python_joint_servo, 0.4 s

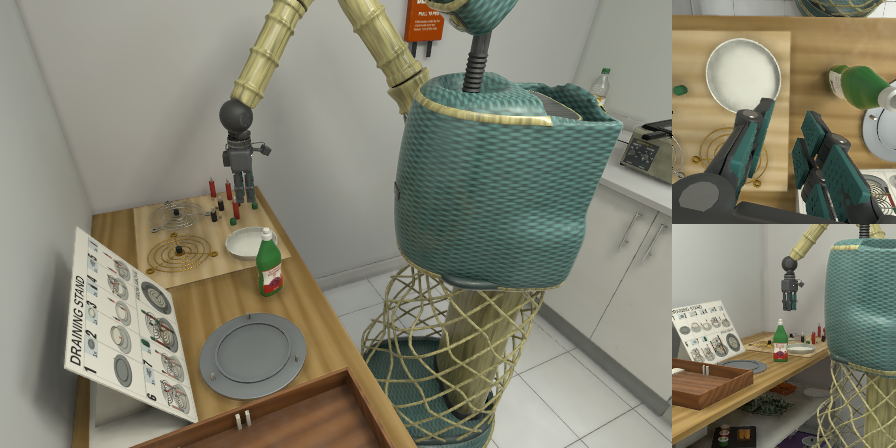R joints 147 11 22 119 -35 -39 38, 624 -107 269, 0 0 -100, -8 100 0, 30. Torso joints 653. Base. Camera 443 948 845, -7 -84 -55, -100 7 2
arm.servo_j([2.572, 0.198, 0.392, 2.082, -0.611, -0.673, 0.667])
arm.gripper.move(0.030)
torso.move(0.653)
base.move(0.000, 0.000, 0.000)

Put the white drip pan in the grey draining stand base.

arm.servo_j([2.431, 0.126, 0.319, 2.083, -0.684, -0.493, 0.695])
